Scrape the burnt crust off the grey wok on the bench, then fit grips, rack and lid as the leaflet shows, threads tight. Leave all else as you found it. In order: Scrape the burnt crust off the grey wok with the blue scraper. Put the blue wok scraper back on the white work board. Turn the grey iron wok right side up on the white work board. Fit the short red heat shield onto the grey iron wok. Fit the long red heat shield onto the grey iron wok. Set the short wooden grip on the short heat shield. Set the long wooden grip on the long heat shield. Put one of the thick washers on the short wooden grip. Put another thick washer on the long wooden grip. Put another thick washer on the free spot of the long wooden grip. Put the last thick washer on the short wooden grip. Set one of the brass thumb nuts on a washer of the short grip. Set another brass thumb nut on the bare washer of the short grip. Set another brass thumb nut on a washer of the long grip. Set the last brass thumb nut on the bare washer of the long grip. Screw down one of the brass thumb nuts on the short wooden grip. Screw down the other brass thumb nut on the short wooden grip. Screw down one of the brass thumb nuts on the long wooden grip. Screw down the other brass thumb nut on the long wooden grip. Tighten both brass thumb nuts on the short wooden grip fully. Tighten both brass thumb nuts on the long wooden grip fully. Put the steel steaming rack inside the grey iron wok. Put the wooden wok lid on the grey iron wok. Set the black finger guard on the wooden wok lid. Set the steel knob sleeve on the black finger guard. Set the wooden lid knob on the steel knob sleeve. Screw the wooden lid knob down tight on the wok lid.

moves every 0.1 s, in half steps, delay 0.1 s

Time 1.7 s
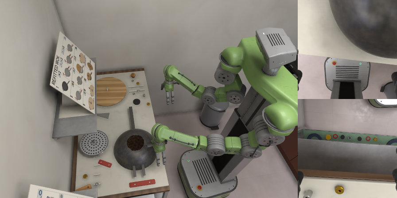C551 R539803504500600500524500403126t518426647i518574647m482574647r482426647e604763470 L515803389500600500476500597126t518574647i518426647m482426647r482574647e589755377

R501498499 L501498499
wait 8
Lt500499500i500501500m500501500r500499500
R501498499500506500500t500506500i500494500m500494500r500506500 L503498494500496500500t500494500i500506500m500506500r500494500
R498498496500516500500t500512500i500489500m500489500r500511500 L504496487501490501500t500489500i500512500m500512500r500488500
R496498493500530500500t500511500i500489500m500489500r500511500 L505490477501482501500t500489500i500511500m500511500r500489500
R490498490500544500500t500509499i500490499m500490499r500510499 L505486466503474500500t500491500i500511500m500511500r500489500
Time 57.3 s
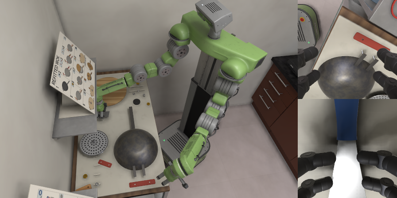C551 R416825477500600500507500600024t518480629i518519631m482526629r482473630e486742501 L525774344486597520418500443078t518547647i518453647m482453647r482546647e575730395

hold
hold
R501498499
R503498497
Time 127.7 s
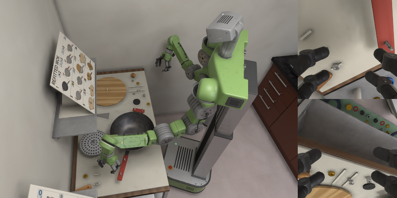C551 R532800576469592476560500420066t518459642i518541643m482541642r482459643e585761524 L440797366488599490584505446056t518540647i518468647m482467647r482532647e519754393

L464486491492520506500t500497500i500507499m500507499r500494499
L464486491492520506500t500499500i500501500m500502500r500499500
L464486491493520507500t500498500i500501500m500501500r500499500
L462486491493522507500t500492499i500507499m500507499r500493499
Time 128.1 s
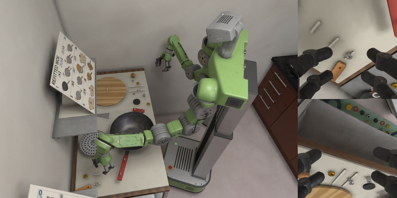C551 R532800576469592476560500420066t518459642i518541643m482541642r482459643e585761524 L433795364483598487576504436045t518534647i518472646m482472646r482528646e515753393

Re499498501 L463486490493522507500t500498500i500499500m500499500r500501500e476500494
L464486491493522507500t500499500
L464486491493520507500
L462484491493520507500
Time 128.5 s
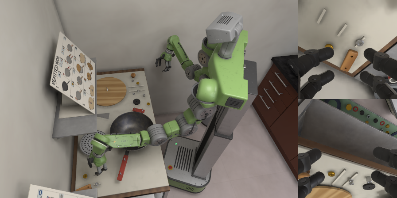C551 R532800576469592476560500420066t518459642i518541643m482541642r482459643e585761524 L425793362477596486565504424041t518529647i518473646m482473646r482528646e511753391

L463486493492520506500
L464486491492522506500
L464484491493522507500
L466486490493520507500
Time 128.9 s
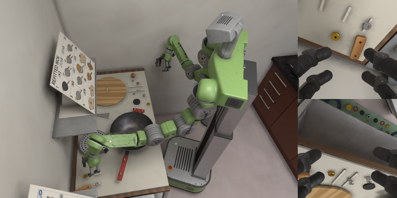C551 R532800576469592476560500420066t518459642i518541643m482541642r482459643e585761524 L417790361471595485553502415042t518529647i518471646m482471647r482529647e507751390

L467488491495518506500
L473488494495516506500
L481490496496512504500
L489494498497506503500
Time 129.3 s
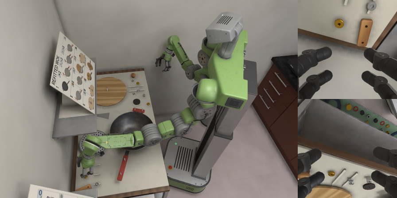C551 R532800576469592476560500420066t518459642i518541643m482541642r482459643e585761524 L409787358465593485540500409042t518529647i518471646m482471647r482529647e503748389

hold
hold
hold
hold
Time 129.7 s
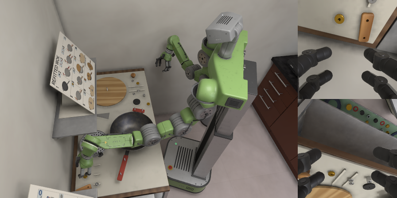C551 R532800576469592476560500420066t518459642i518541643m482541642r482459643e585761524 L408787358464592485539500408042t518529647i518471646m482471647r482529647e502747389

hold
R503510500 L503508500
R503526500e499528501 L503524500e500526500
R503542500e499546501 L503542500500502500500e500544500
R501552499e499554501 L501550501e500554500
